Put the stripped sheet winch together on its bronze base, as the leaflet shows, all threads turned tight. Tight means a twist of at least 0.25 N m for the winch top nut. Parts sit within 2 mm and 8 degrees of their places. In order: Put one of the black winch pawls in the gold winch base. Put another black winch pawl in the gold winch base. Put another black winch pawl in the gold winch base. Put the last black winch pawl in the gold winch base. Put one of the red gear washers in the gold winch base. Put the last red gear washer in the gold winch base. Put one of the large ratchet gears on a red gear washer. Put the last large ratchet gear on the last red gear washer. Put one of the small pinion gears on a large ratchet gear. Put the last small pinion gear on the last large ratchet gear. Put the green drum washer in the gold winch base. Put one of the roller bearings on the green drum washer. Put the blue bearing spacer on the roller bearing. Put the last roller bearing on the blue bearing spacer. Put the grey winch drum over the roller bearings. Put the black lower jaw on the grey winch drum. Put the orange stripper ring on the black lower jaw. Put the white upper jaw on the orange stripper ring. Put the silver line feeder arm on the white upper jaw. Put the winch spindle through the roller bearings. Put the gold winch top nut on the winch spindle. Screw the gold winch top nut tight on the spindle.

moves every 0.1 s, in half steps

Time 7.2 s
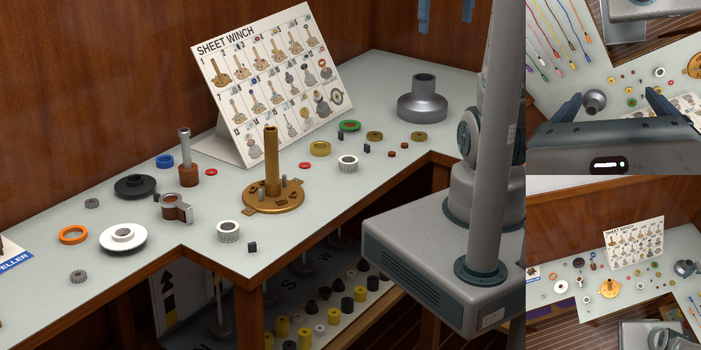C529 R591626629500600499413500450110e600558543

hold
B496500505
B487500519
B474499538
R501498496 B463498555
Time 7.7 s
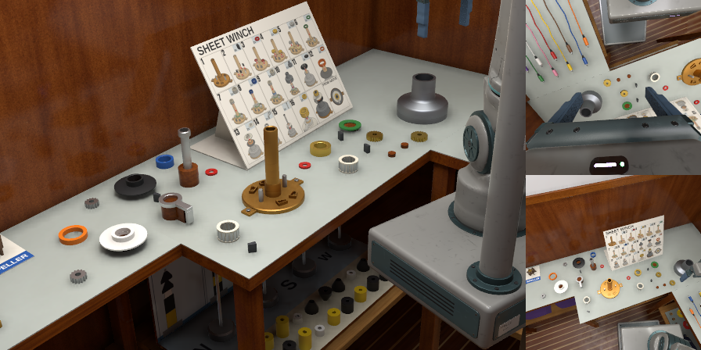C529 R588626622500600499417500444110e602558539

B457497564
B455497565
R500500500 B457498560
R500500500 B464498550
B474499537
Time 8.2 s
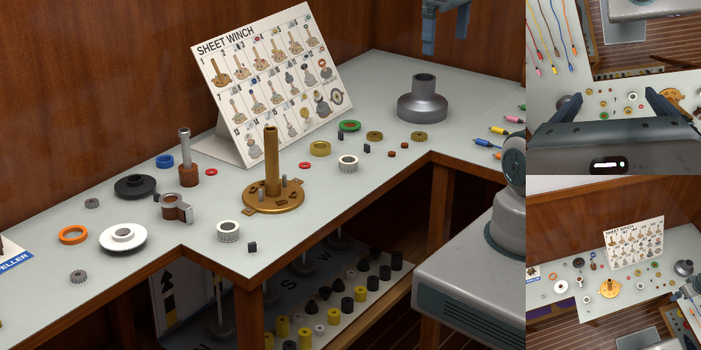C529 R584625598500600500431500427110e616558520

B487499519
R499502504 B503500503
B520500498
B536500498
B548500500
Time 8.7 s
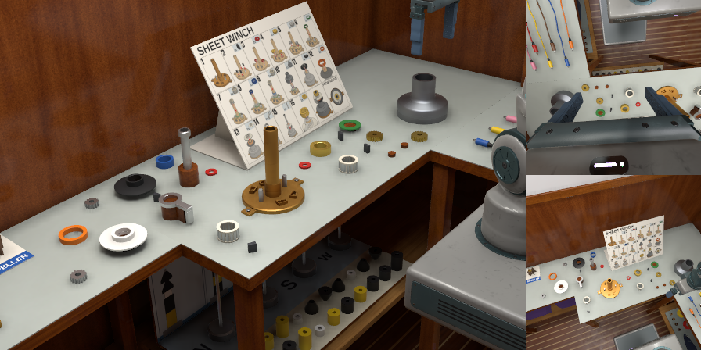C529 R577626603500600500432500426110e613558522

B553500501
B551500502
B543500502
B530500502
B514500501
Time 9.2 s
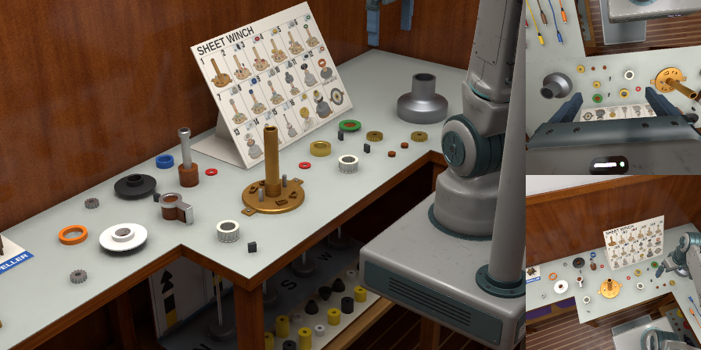C529 R560626618501600499433500426110e595558539

hold
hold
hold
hold
hold
hold
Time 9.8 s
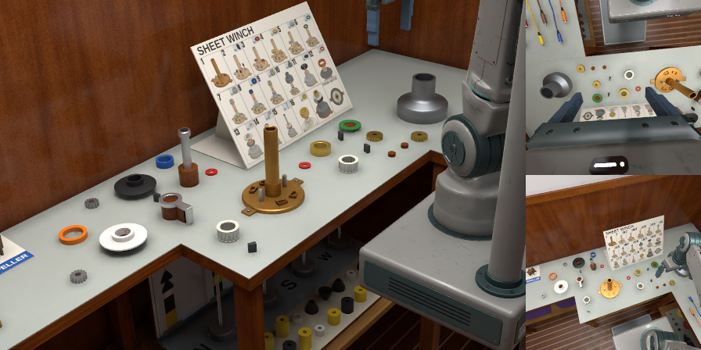C529 R560626618500600499433500426110e595558539

R497526505495502494500
R494552513487504487477
R489578519482506480500
R491590520477508477460
R491596520475510476460
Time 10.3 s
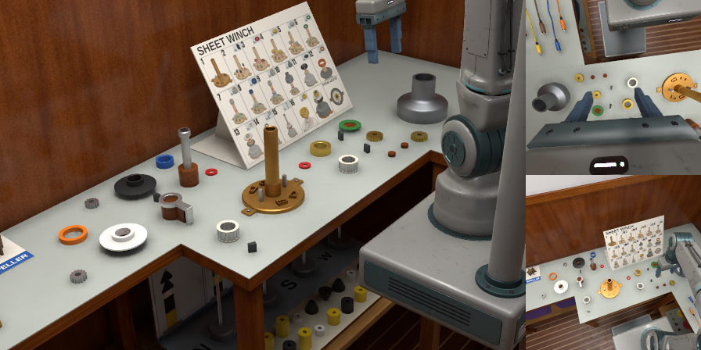C529 R559640621513598487430500429068e588558554

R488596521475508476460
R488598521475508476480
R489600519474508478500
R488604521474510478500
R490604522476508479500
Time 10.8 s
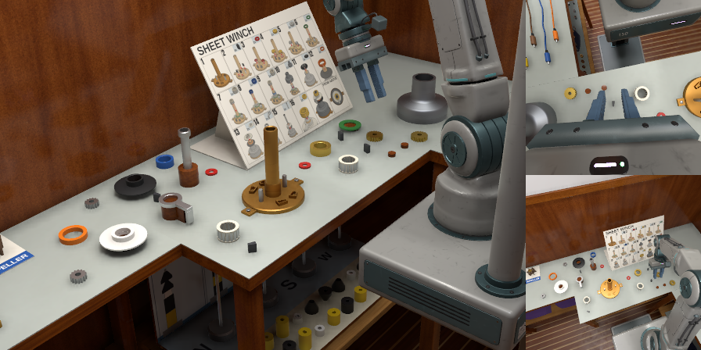C529 R556667627532587462424500435027e572567586

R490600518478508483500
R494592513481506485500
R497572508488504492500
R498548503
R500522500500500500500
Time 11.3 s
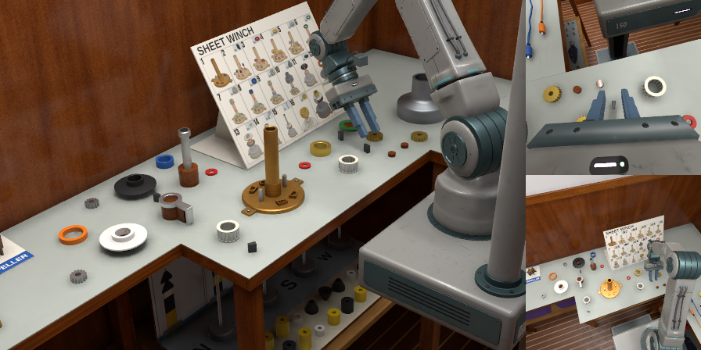C529 R554688631539577449421500439027e562582606

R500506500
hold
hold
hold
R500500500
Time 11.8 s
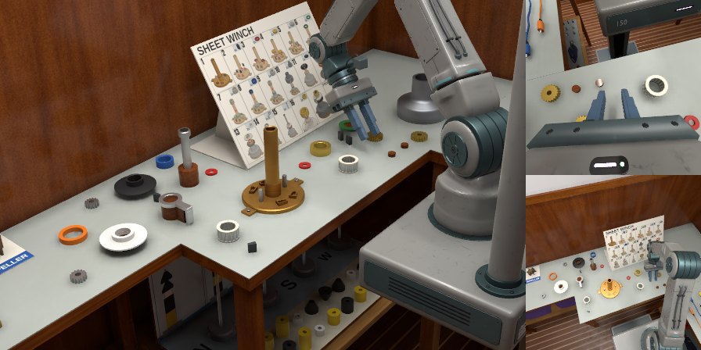C529 R554689631539577449421500439027e561583606

hold
hold
R509494501500512500500
R519488504500524500500
R525488505500532500500
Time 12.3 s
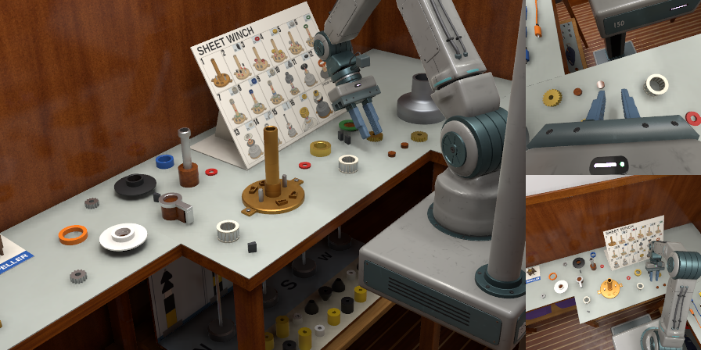C529 R556687631535577446416500445027e563582606

R525492505500534500496
R525492505500534500500
R527492506500534500500
R527494506500536500500
R527496506500536500497
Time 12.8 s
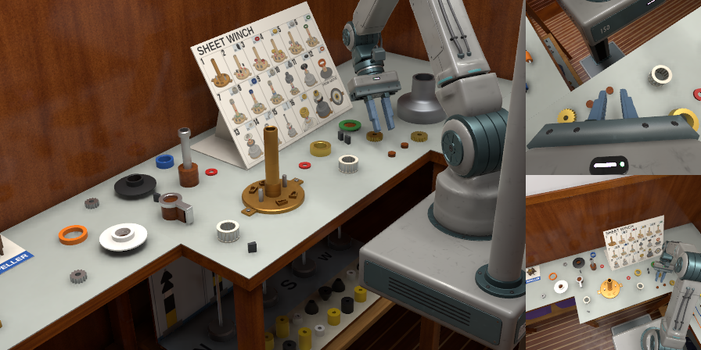C529 R563685632516577438403500475023e570581608

R528496505500534500500
R527496504500534500500
R528496505500536500500
R527496506500536500500
R525500505500534500500
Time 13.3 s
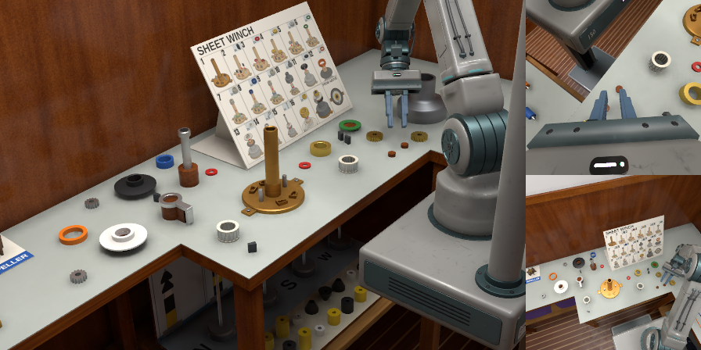C529 R570684634495577436400500507020e577579608

R524508504500530500500
R518518502500522500500
R511526502500512500500
R503518502500506500500
R500506500
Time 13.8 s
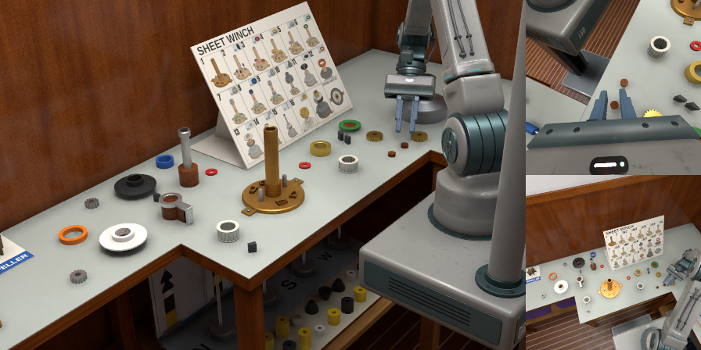C529 R574689635484577438403500524020e581581610

hold
hold
R488492504500490500500
R476484507500478500500
R464484510500470500500
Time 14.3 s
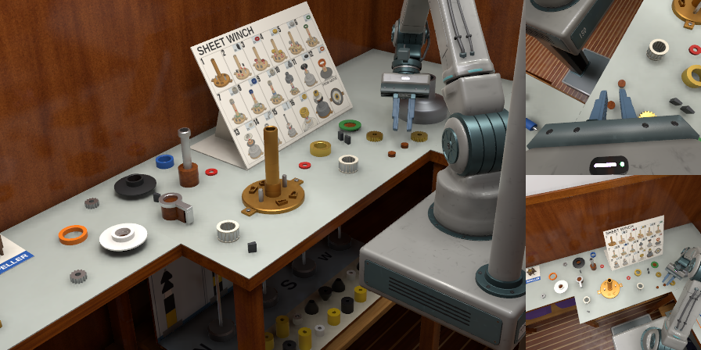C529 R571687635489577437402500517020e579581610

R459490511500466500504
R459492511500464500500
R456492511500464500500
R458492512500464500500
R458494512500462500500
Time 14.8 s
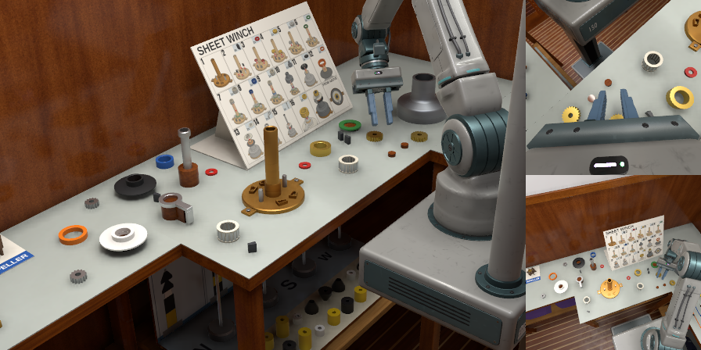C529 R560684638510577437401500485024e570583611

R458494512500464500500
R456494511500464500503
R456496511500464500500
R458500512500464500500
R462508510500466500500
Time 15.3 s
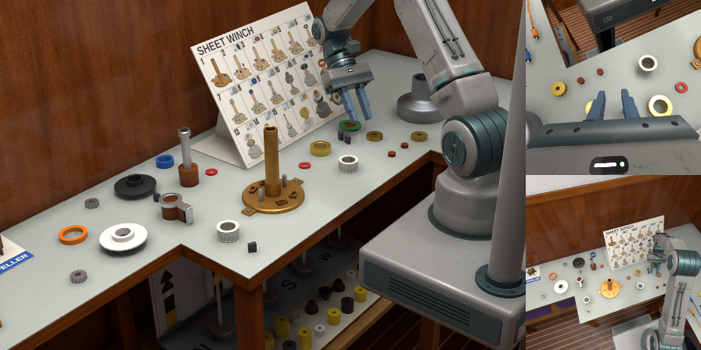C529 R549683642530577443412500453027e561587611

R467518509500472500500
R479526505500482500500
R491530503500490500500
R497520501
hold
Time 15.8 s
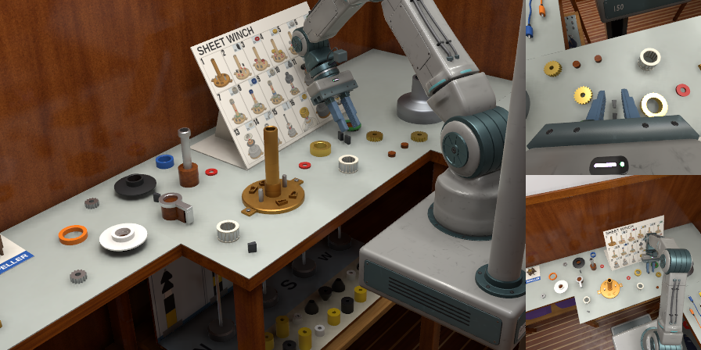C529 R544689643539576449420500440027e556592613

hold
hold
R502516501e506508509
R503532499500498500500
R503534499
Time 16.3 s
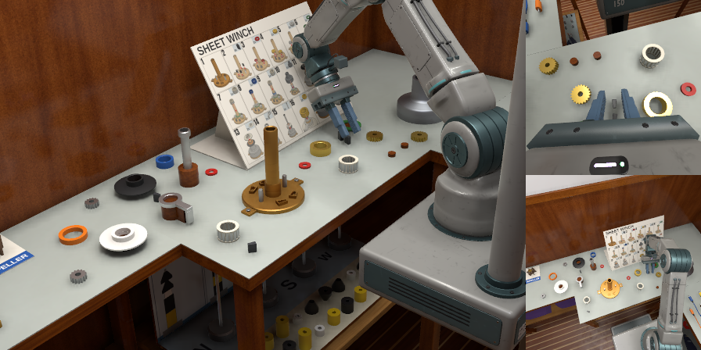C529 R544693643539576449421500439027e556593614

R500524500
R500514500
hold
hold
R500498500502498501473
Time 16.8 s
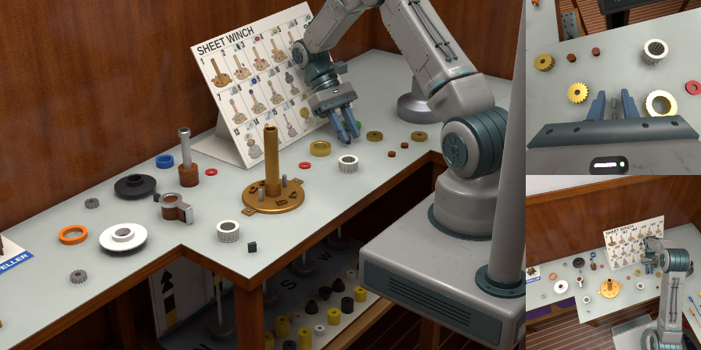C529 R544696643539576449421500439027e556595616

hold
R500500500500500500500
hold
hold
hold
R491482484500502500500
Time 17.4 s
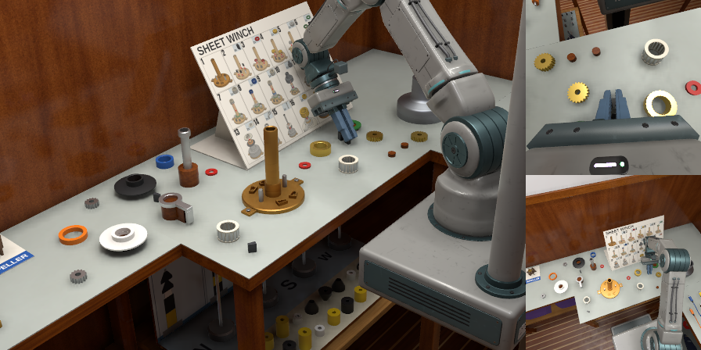C529 R544696643539577449421500439007e556595615

R482464466500506500500
R469458443500518500500
R460464427500528500500
R456472419500534500500
R455476416497536501500
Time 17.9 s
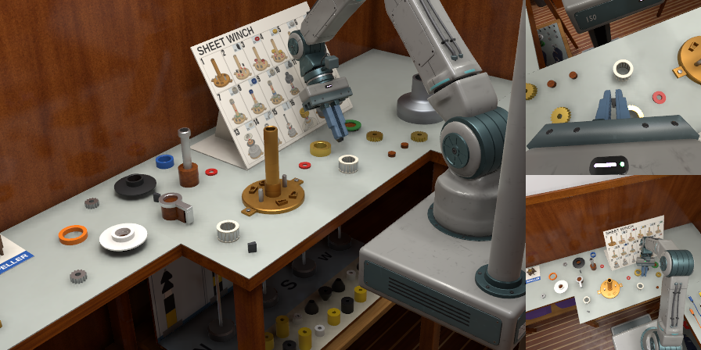C529 R536687628530577444411501454007e556585606

R456482419497538501500
R458488420500538500500
R456494419500536500500
R456496419499536502500
R456498419499536502500
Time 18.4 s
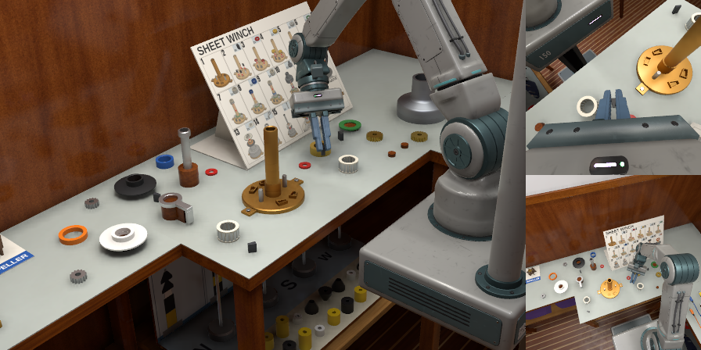C529 R524685606509577437401500486007e558577596

R456500419500538500500
R456504419500538500500
R455508421500536500500
R453512427499534502500
R454516437499530502500
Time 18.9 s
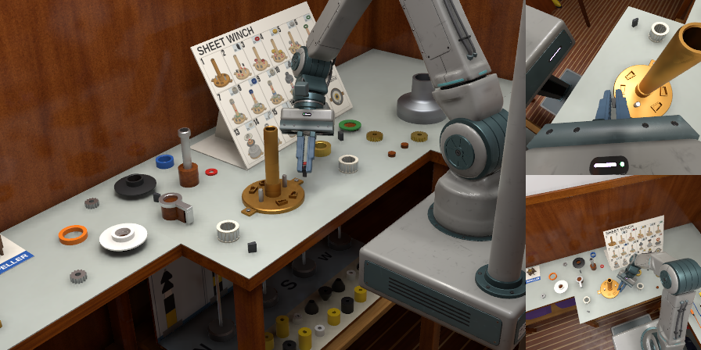C529 R512686585488577437402500519007e559572587

R462522460500520500500
R472522481500510500500
R483516496
R494506501500502500500
hold
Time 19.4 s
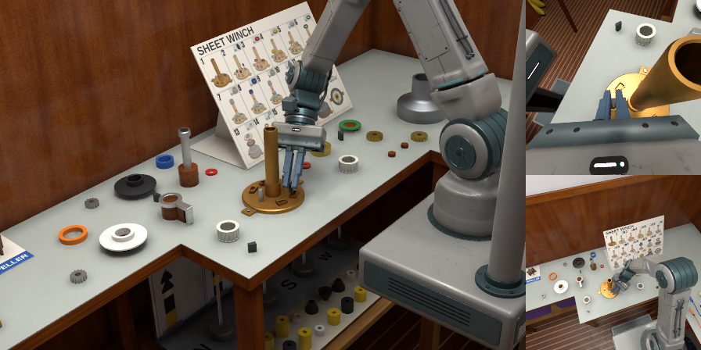C529 R505691579481577439404500529007e556573587

hold
R506502499500494500500
R508506498500490500500
R506510499500492500500
R501510498
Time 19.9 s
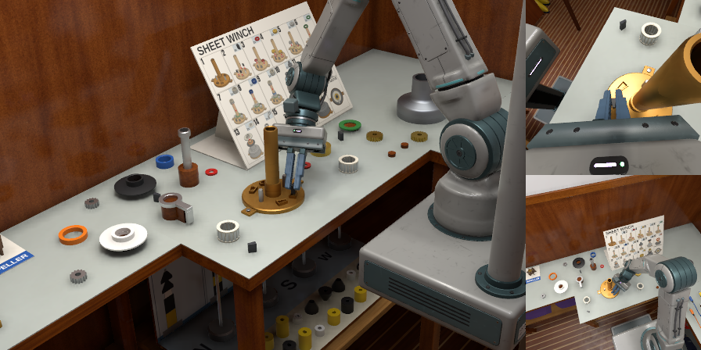C529 R507692579484577438403500525007e555574588

R500512500
R500512500
R500508500
hold
hold
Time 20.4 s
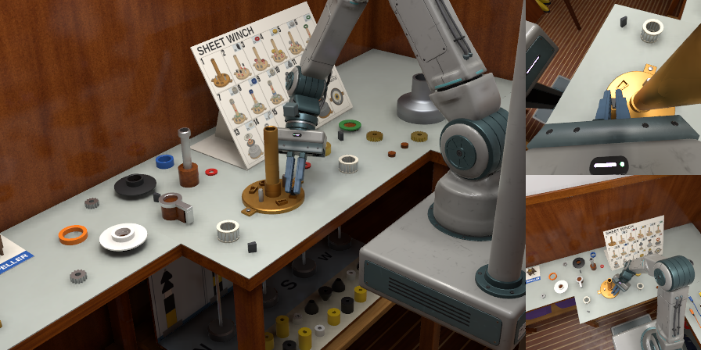C529 R506694579484577438403500525007e554575589

R500502500500500500510
R500502500500500500508
hold
hold
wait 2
R504486515
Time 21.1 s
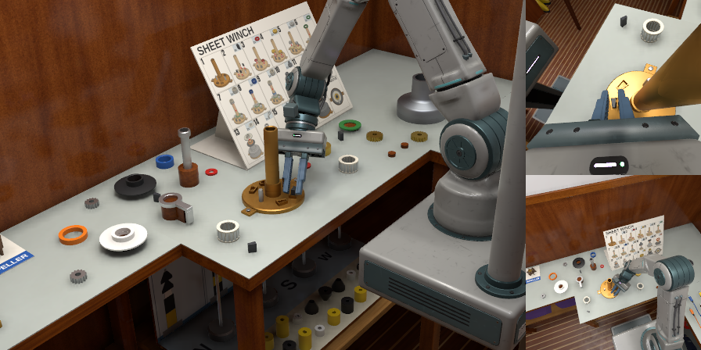C529 R506694579484577438403500525015e554575589

R512472532500504500500
R522466556503512499500
R530468574503520499504
R537474588504528498500
R540482598507534497509
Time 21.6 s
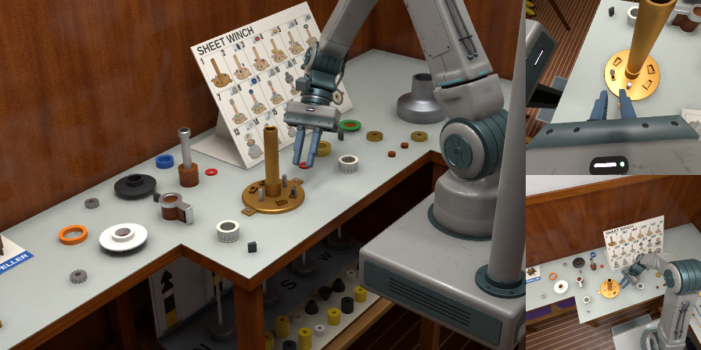C529 R514686597475579444409500541026e562571589

R544488598507538497500
R544490595505538496507
R544492595506538495500
R541494596506538495500
R542494594506538495500
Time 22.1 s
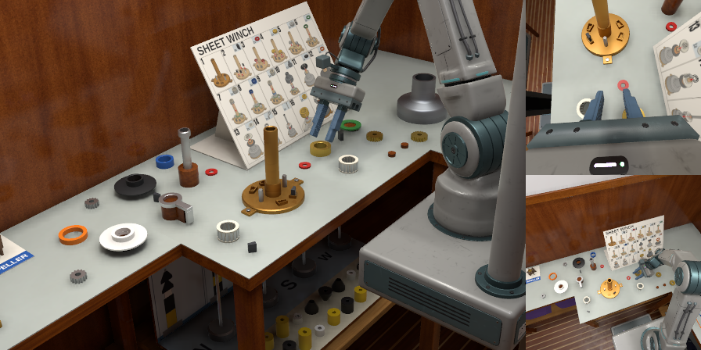C529 R525684623460582459429500570033e569570591

R542494594506538495500
R542496591505538493500
R542498591503536495500
R537508584503534495500
R534518571503530495500
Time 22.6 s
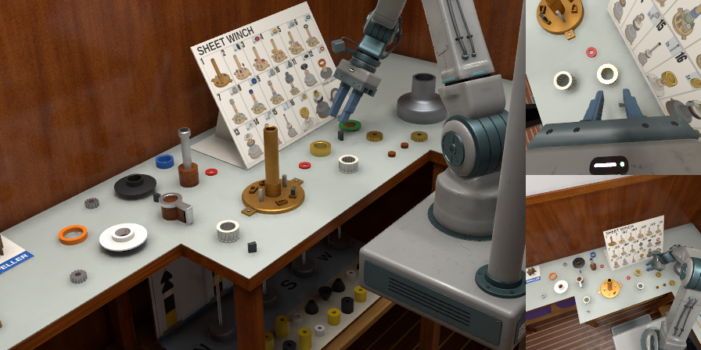C529 R536684646454586477455501589033e573573597

R520526545502518497500
R510530524501510498500
R503522507
hold
hold
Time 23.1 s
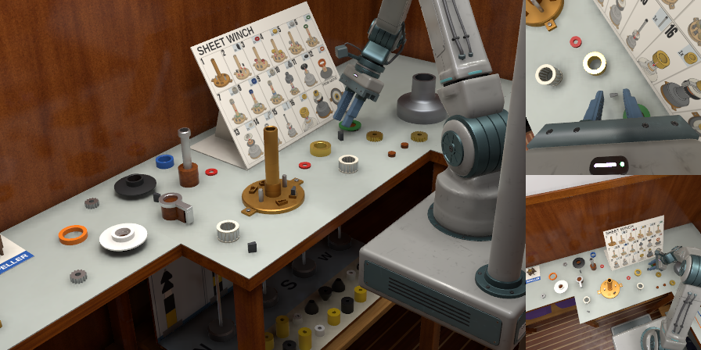C529 R538689651454586480462500592033e572576602

hold
R497510498500488500500
R495520497500478500500
R495528497500482500500
R497528498500490500500
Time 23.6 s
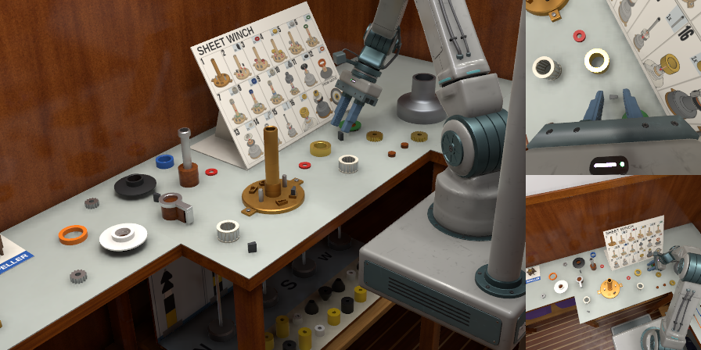C529 R537693650456586475451500587033e571579605

R499524497
R500518500
hold
R500502500
R500500500500500500476
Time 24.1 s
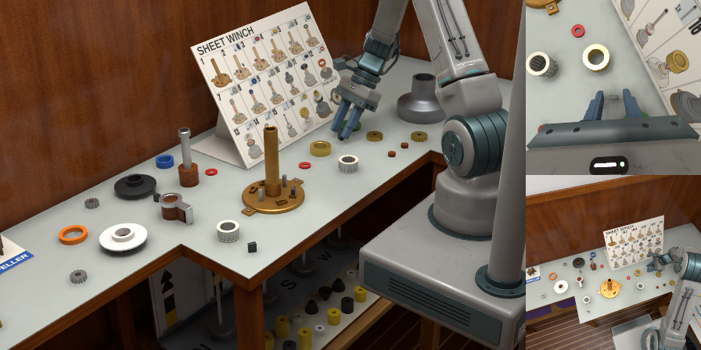C529 R537696650456586475450500587032e570580607

hold
R500500500
hold
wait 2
R496480495500496500500
R489460488500490500500
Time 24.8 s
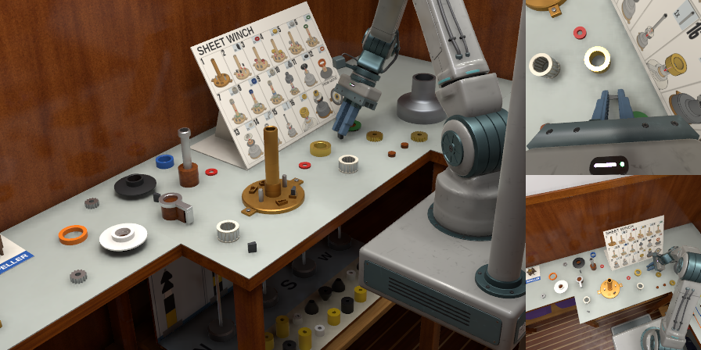C529 R536693650457586474449500586015e570580606

R476458474503478499500
R465468462500468500500
R460478456500464500500
R458484455500464500500
R458490452500462500500
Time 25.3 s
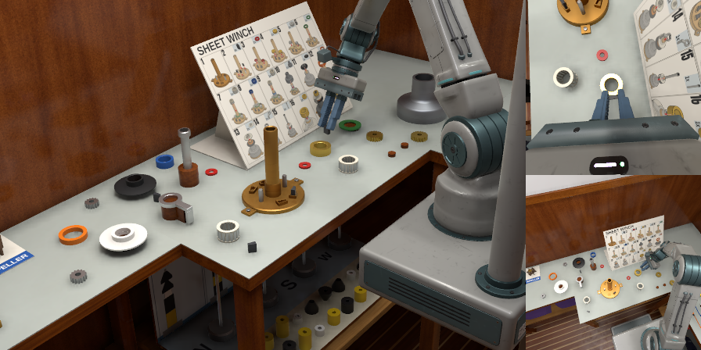C529 R527687639466587463426500567015e567576600

R457492453500462500500
R458492455500462500500
R459492453499462502500
R459496453499462502500
R459498453500464500500
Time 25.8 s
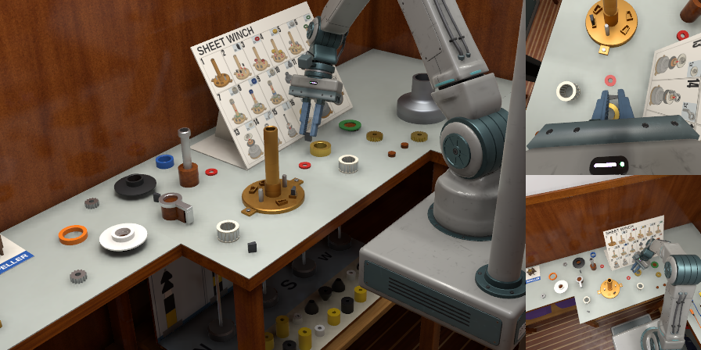C529 R516685627481587454407499537015e561577597

R457498453500464500500
R458498452500462500500
R459500453500462500500
R459500453500464500500
R459500453500464500500
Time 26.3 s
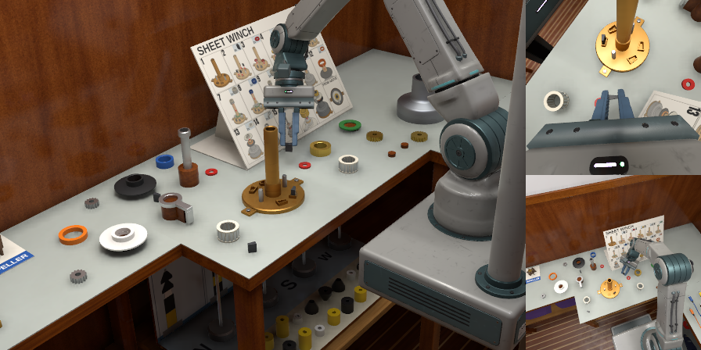C529 R505685614498587450400500504015e553578594

R459502453500462500500
R458504452500462500500
R458506452500462500500
R460510449500464500500
R466516447500466500500
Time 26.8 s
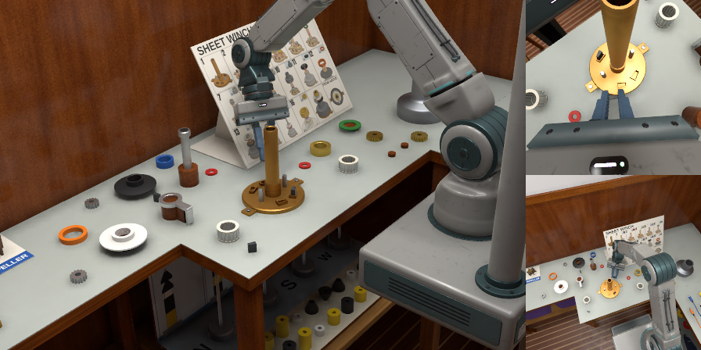C529 R494687601515587453405500469015e544582591

R478520454500474500500
R492522466500486500500
R500514483
hold
R500500500499500502500
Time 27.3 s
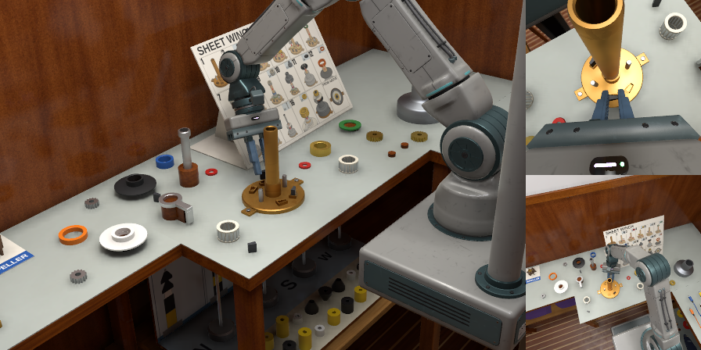C529 R492690595520587454408500461015e540584589

hold
R500500500500500500500
hold
R503504499500496500500
R504508501500492500500
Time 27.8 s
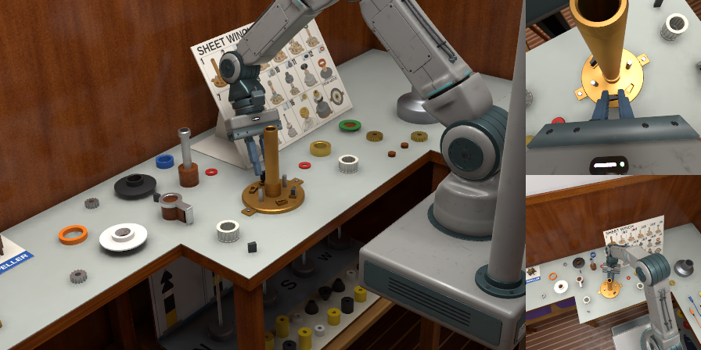C529 R493691595520587454409500459015e539584590

R504510501
R502512501
R500512500
R500512500
R500508500
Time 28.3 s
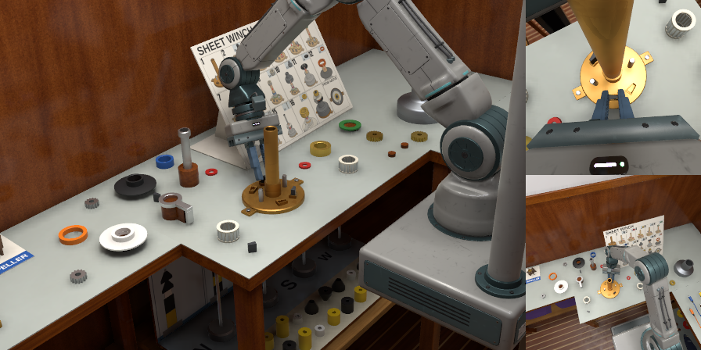C529 R493694595521587455410500457015e538585590

hold
hold
R500504500500500500510
R500504500500500500508
hold
hold
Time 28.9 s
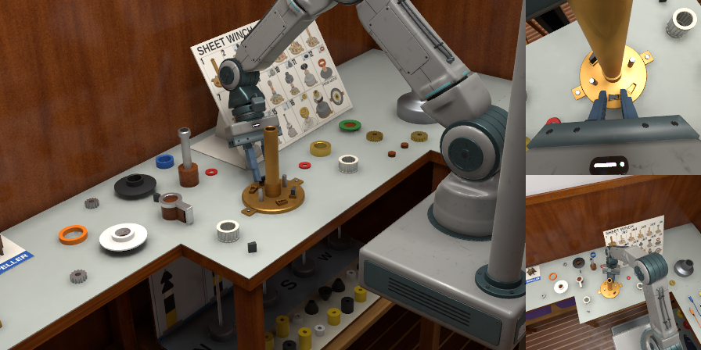C529 R493694595521586455410500457023e538586591

hold
hold
R497482505
R488464507
R478452497
R470450477500498500500
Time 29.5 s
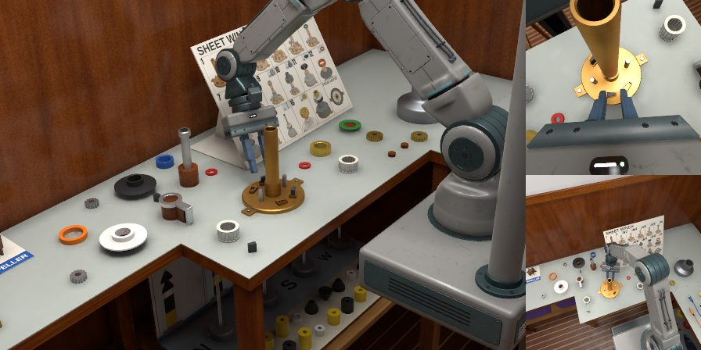C529 R491688596521587455410500457023e539584589

R464450454
R463454434500500500506
R463458419
R466464411500502500505
R476474404500504500500
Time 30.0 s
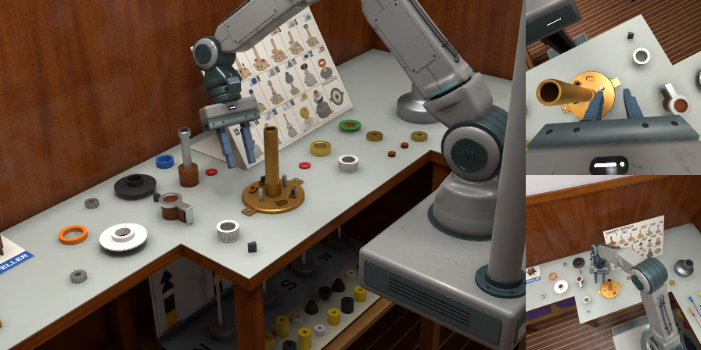C529 R481676578521587455410500457034e538579580

R488486397500506500500
R502500395498510499500
R511512396498514499500
R519522401500514500500
R524528405499514502500
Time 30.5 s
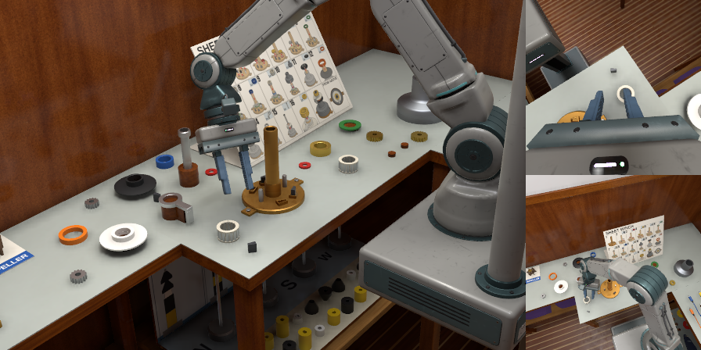C529 R482677551517587453406501466034e541574569

R523536416499512502500
R518542435500510500500
R510542461500506500500
R505534482500504500500
R503520495
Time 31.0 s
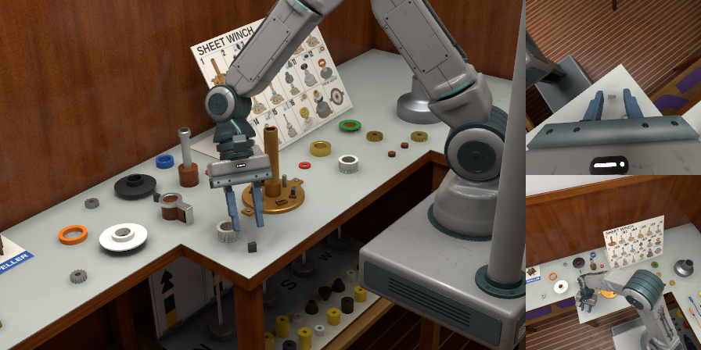C529 R485687536513587452404500473034e539574565

hold
hold
hold
R503514502500498500500
R508528503
